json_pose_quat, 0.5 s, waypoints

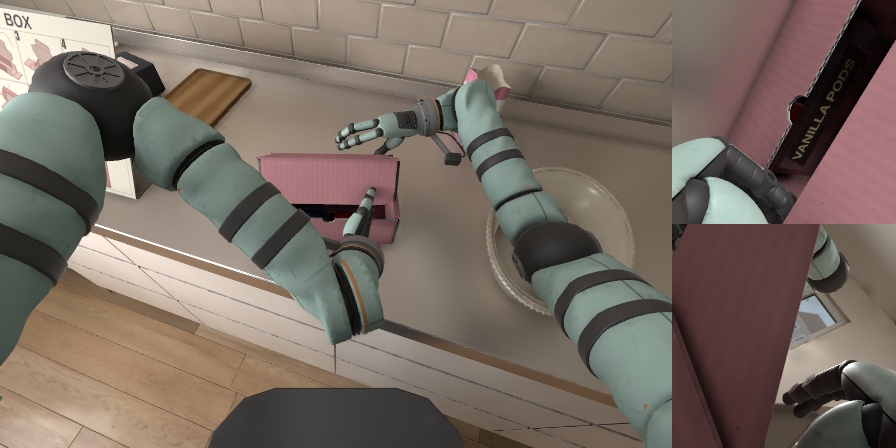R 572 -45 91, 11 68 -72, -36 71 61, 79, tips 19 -4 105, 18 87 105, 3 87 105. L 428 -50 117, 94 -30 16, -16 1 99, 7, tips 11 -22 104, 18 -41 104, 5 -43 104. Base. Head 0 49. Camera 125 -1 489, 57 0 -82, 0 -100 0
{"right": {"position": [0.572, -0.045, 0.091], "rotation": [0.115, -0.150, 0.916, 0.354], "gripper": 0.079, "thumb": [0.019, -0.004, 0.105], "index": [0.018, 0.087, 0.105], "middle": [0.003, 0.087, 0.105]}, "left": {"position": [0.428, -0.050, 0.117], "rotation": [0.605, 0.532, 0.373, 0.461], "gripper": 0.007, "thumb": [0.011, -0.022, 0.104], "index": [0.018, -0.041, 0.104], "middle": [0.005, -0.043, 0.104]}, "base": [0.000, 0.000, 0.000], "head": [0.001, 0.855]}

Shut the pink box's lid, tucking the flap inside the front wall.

{"right": {"position": [0.570, -0.045, 0.089], "rotation": [0.115, -0.169, 0.918, 0.339], "gripper": 0.080, "thumb": [0.017, -0.005, 0.105]}, "left": {"position": [0.428, -0.050, 0.098], "rotation": [0.543, 0.595, 0.453, 0.382], "gripper": 0.024, "thumb": [0.013, -0.019, 0.103], "index": [0.018, -0.061, 0.104], "middle": [0.004, -0.060, 0.104]}}
